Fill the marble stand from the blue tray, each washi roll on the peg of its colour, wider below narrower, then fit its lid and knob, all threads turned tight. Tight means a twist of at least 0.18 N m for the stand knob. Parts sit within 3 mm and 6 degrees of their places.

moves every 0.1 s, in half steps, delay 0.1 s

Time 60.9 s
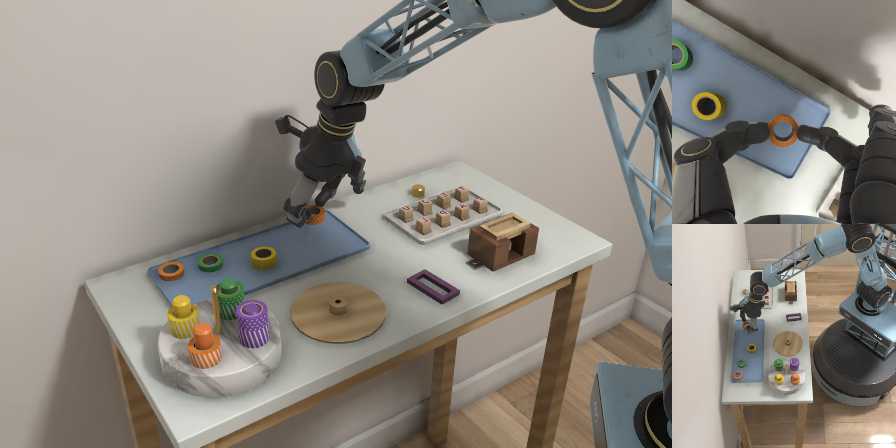C531 R488655512475595518545495589032t500470658i530612667m500526660r470613666e573531423

R471470399500460500500t500507497i500492505m500489496r500492505
R471470399499456502500t500508496i500495503m500488495r500492505
R470472398497454501500i500498501r500492505
R468472401498454499500t500509496i500498501m500487494r500494503
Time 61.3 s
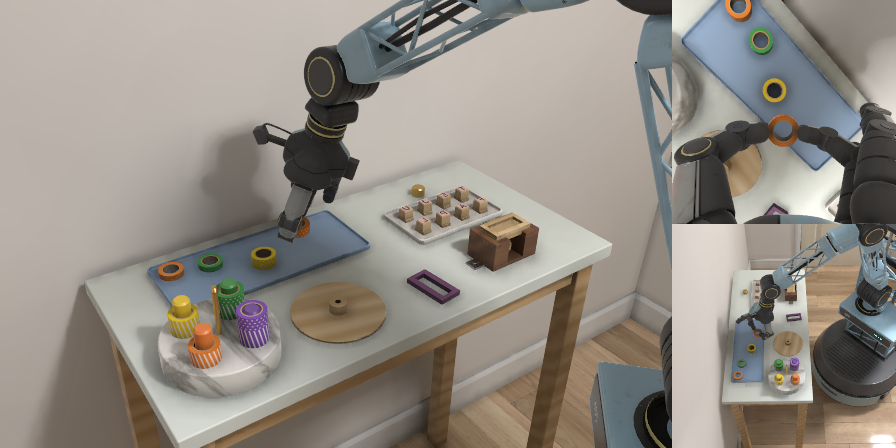C531 R481648491471595510516495599032t500471658i530604672m500526660r470603672e581528418

R468472401498452499500m500486494
R467472403498450499500t500510496i500498501m500485494r500498501
R465470402497448501500t500510495i500497501m500484493r500498501
R463472405497446501500
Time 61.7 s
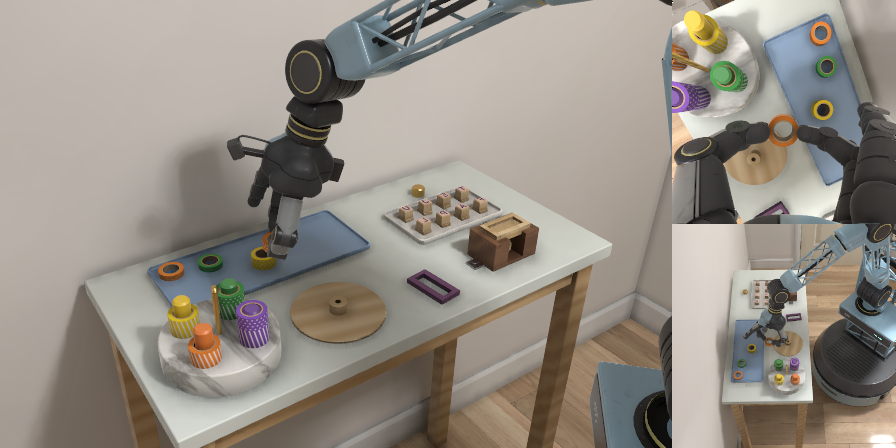C531 R474642469470595499480495598032t500471658i530603673m500526661r470598675e585526415

R464472411497446501500i500496502r500497501
R464474415498448499500i500495502
R464474415498448499500
R464478418497448501500
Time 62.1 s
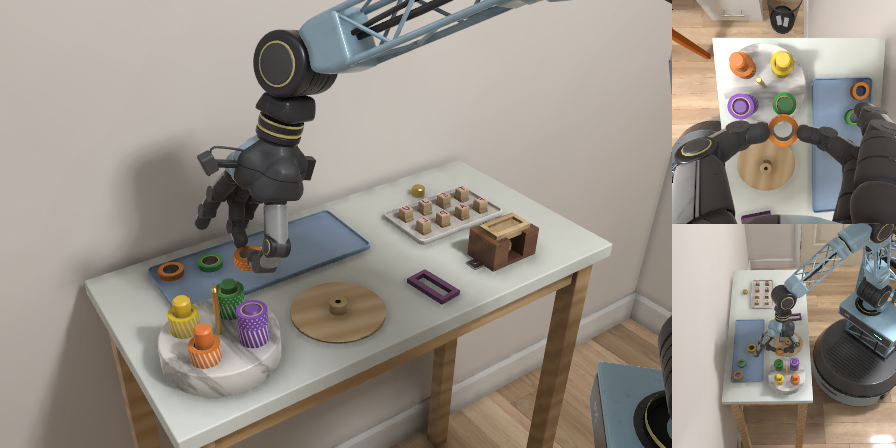C531 R466636450473596488444495583032t500471658i530597675m500526661r470595676e582527414

R465482421497448501500
R465494424498448499500
R465510428500448500500
R473530445499452502500
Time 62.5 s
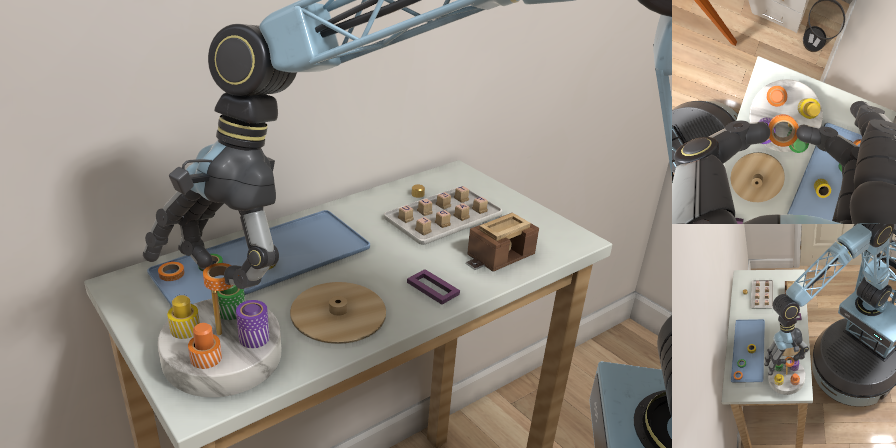C531 R459634433481596478417496555032t500471658i530595676m500526661r470595676e575529414

R484542466497460501500
R491538485497472501500
R497526493497482501500
R501512498500492500500
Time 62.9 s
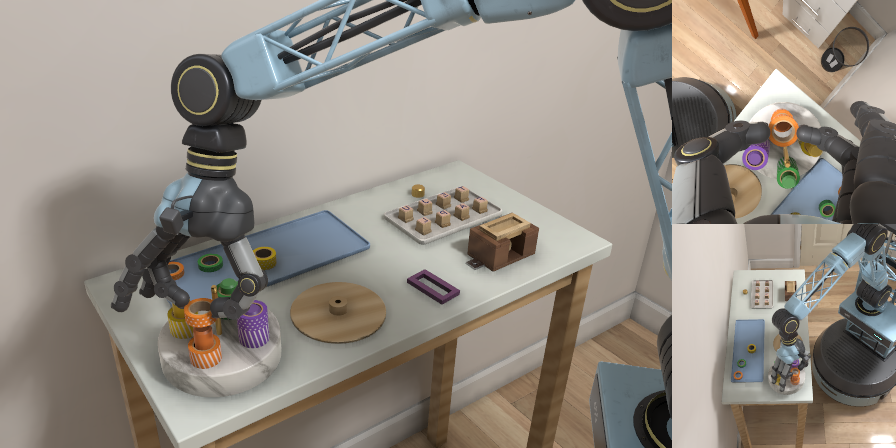C531 R456641426487595473405496531032t500471658i530595676m500526661r470595676e568532416

R501504503
Rt500509496i500499501m500486494
Rt500506497i500498501m500491496r500499501
Rt500505498m500492497
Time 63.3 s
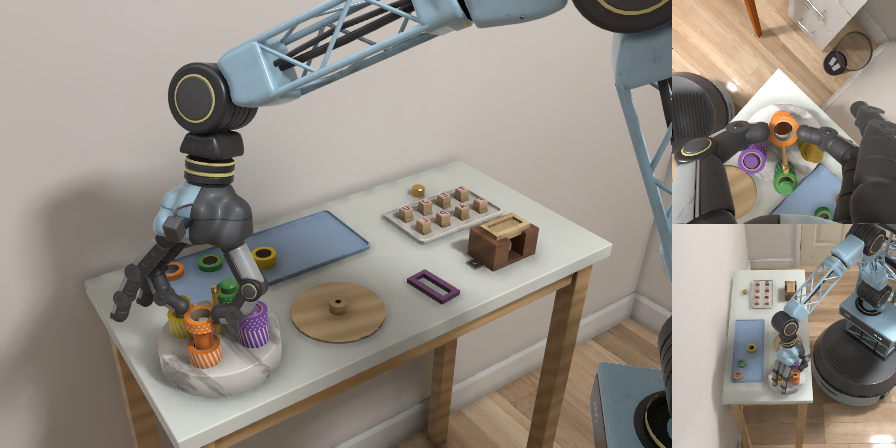C531 R456642426488595473405496529032t500471658i530595676m500526661r470595676e568532416

R500506500i500499500r500499500
R500512500
R500516500
R499516502
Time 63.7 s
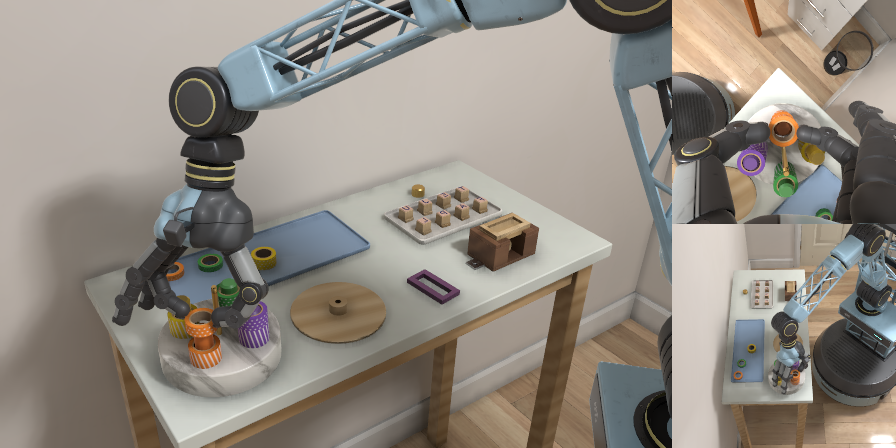C531 R456644426488595472405496530032t500471658i530594677m500526661r470593676e567532417

R499524502
R500530500
R500526500
R500516500
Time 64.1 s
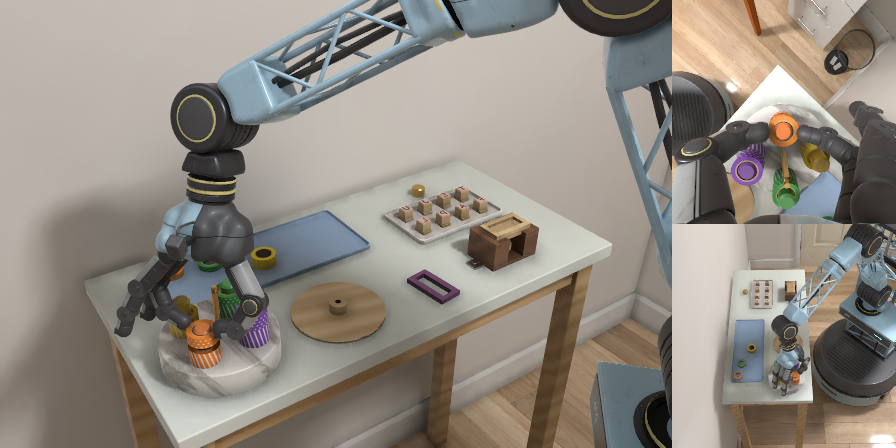C531 R456650426488595472405496529032t500471658i530594676m500526661r470594676e565533417

R500508500
hold
Ri500501500r500501500
Rt500506497m500490496
Rt500505498m500492497
Rt500502499i500499500m500497499r500499500
Rt500499500m500501500
hold
R500498500500502500500t500498500m500501500
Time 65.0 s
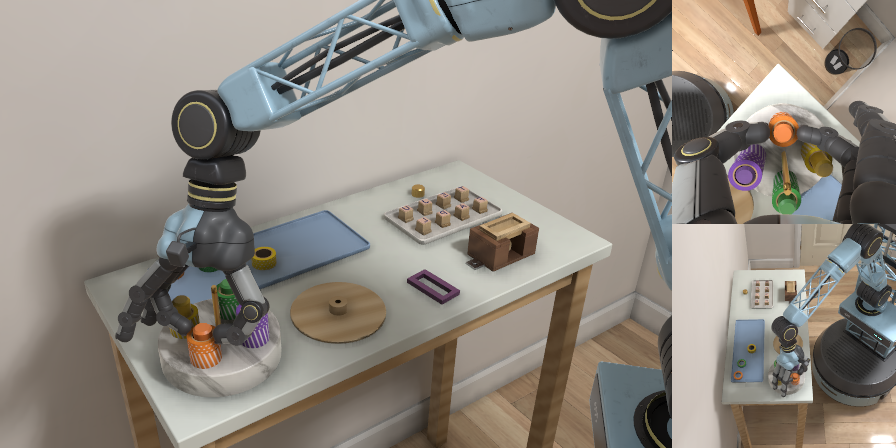C531 R456651426487595473405496530033t500470658i530594676m500527661r470593676e565533417

R500486500t500498500m500502500
R502472501500504500500t500496500i500507497m500504500r500508497
R501452506500516500500t500497500i500519490r500516492
R499440513500532500500t500498500i500520489r500521488
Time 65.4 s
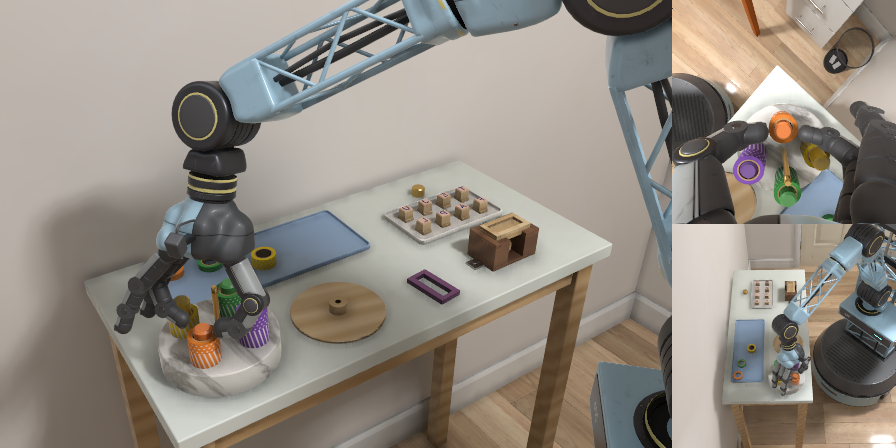C531 R456645427486595473406496535039t500468658i530601673m500530661r470601674e568532416

R497440534500542500500i500519488r500519488
R496454554500548500500i500514490r500514490
R495476572501550498500i500510492r500510492
R494496577501550498500i500506495m500500499r500506495
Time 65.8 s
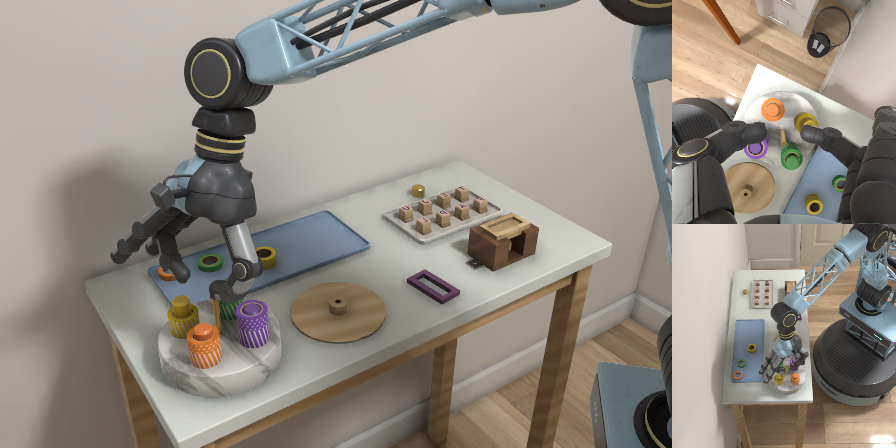C531 R455635437478595480424496564041t500467658i530622659m500531661r470620661e573530415

R491510577500552500500
R493516578500552500500i500503497r500502498
R490516579503550499500i500502498
R488518580503550499500
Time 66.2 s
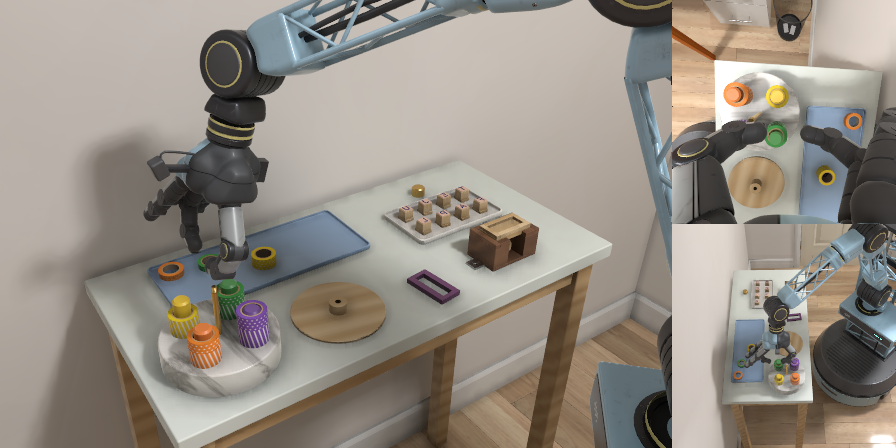C531 R453638454473596489453497588041t500467658i530623658m500531660r470624657e570531417

R489516578503550499500
R487516577502550501500
R485516576502552501500i500503497
R485518576503552499500
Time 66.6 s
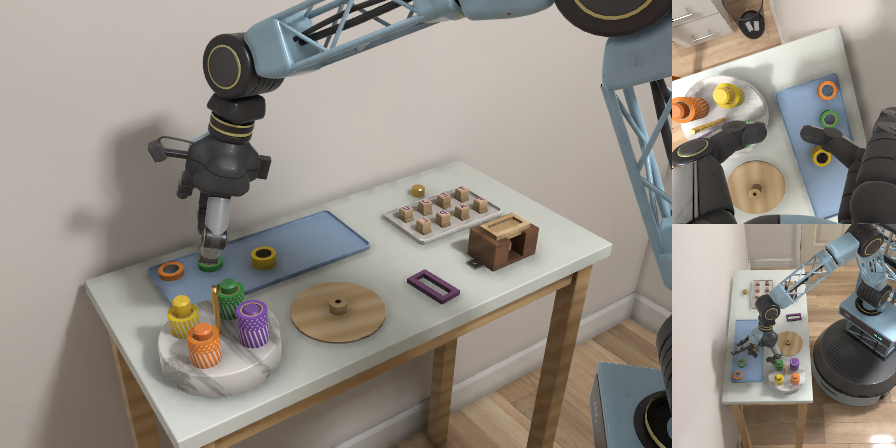C531 R450642471471596500489496599041t500467658i530623659m500531660r470624657e565534418

R485522576503550499500
R485528573503550499500
R485538569503550499500
R486544560503550499500
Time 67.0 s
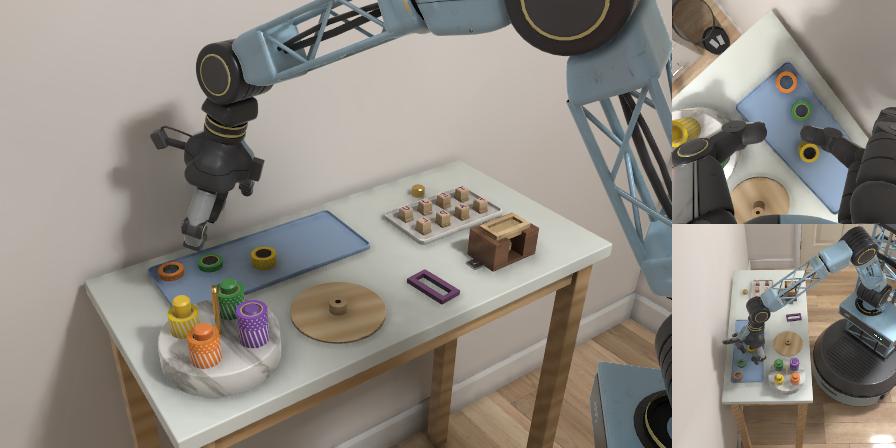C531 R447647487474596511526496596041t500467658i530623659m500531660r470624657e554539418

R490550546503546499500
R492550531502540501500
R496542514502528501500
R500528504500516500500
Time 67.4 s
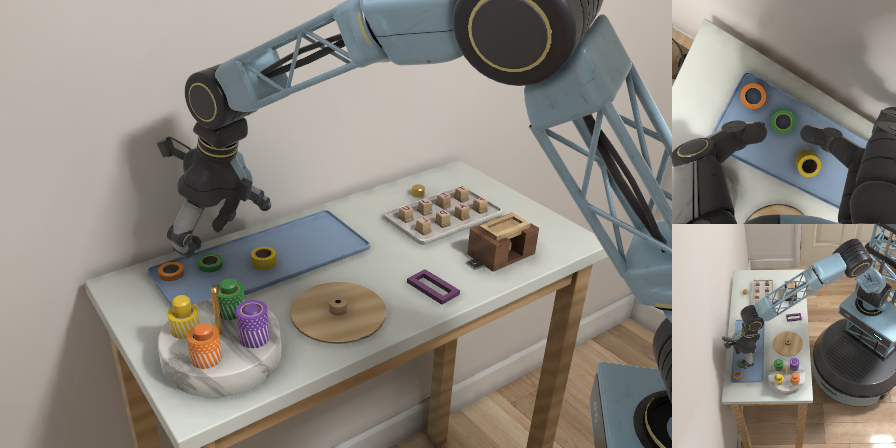C531 R446658495479596519553495585041t500467658i530623659m500531660r470624657e545544417

R502512501501508498500
hold
hold
hold
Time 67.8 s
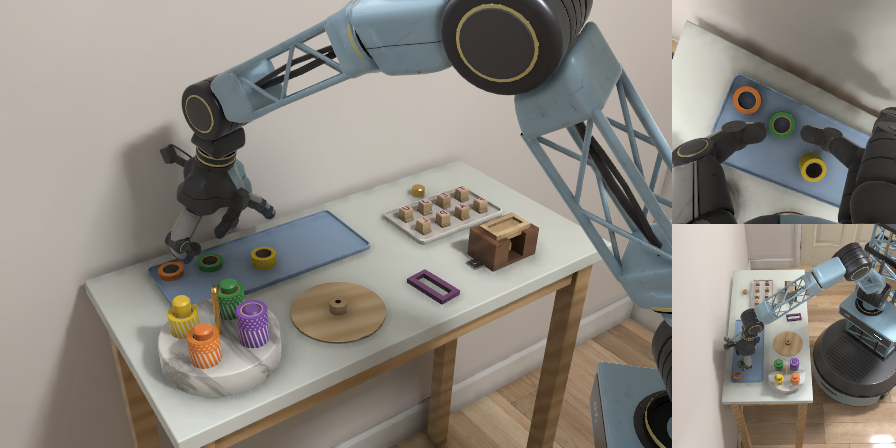C531 R446659495480596520556494583041t500467658i530623659m500531660r470624657e543545416

R499508497
R499518497
R498530499499500502500
R500536500
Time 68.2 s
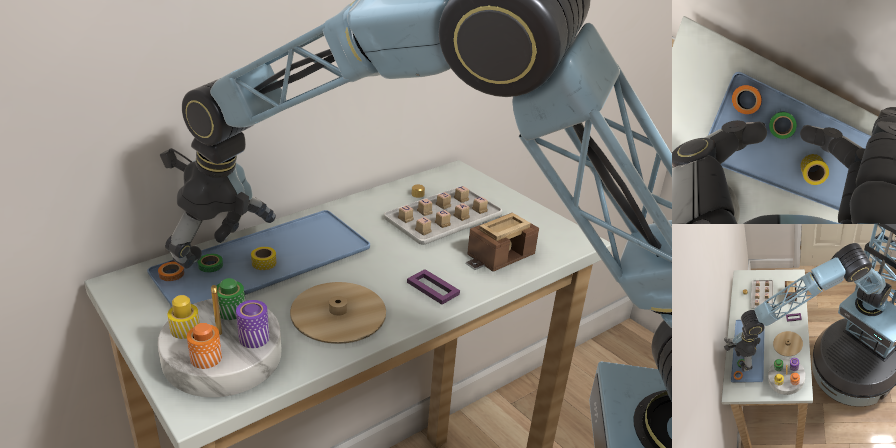C531 R446663495480596520556495583041t500467658i530623659m500531660r470624657e542546417

R500530500
R500520500
R502508501
hold
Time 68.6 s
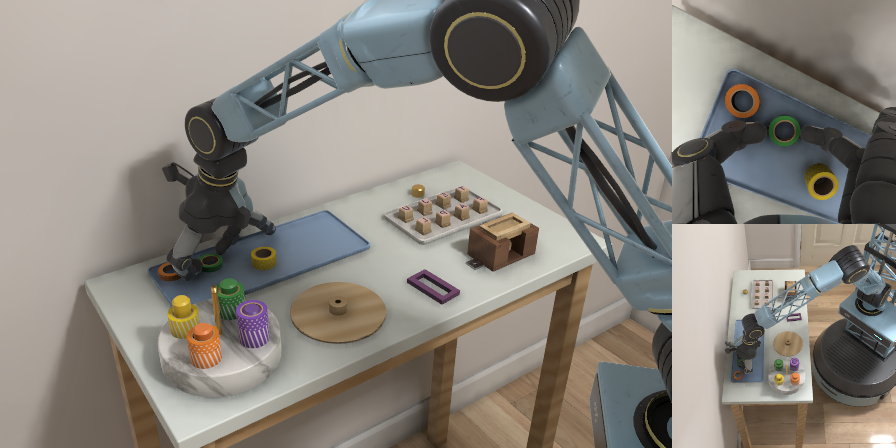C531 R446668495479596519556495583041t500467658i530623659m500531660r470624657e541547417

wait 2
Rt500503500i500502498m500499500
Rt500506500m500495500
R500500500500502500500
Rm500495500
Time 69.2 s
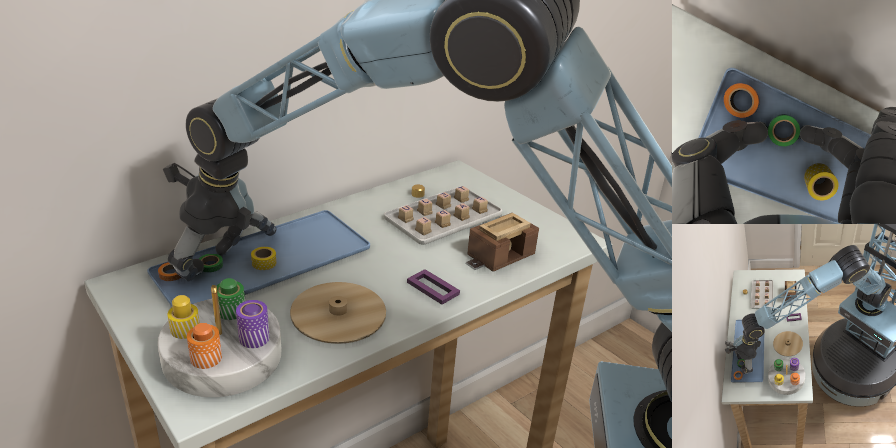C531 R446667495479596520556495583035t500470658i530622660m500528660r470624657e541547417

Rt500499500m500499500
R500498500500502500500t500501498i500501499m500494497r500498502
R500488500t500505497i500498502m500489495r500494505
R499474497i500495504r500493506
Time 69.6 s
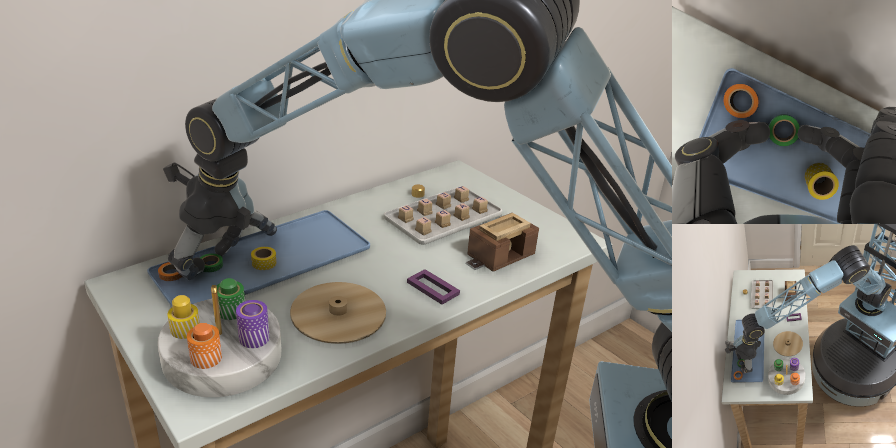C531 R446667495480596520557495582033t500470658i530621660m500527660r470624658e541547417

R506452483500502500500t500507497i500494505m500489496r500492506
R515436462500504500500t500508497i500494505m500488496r500492506
R523434437501506498500t500509496i500494504m500487495r500492506
R528442423501506498500i500495503m500486494r500492505
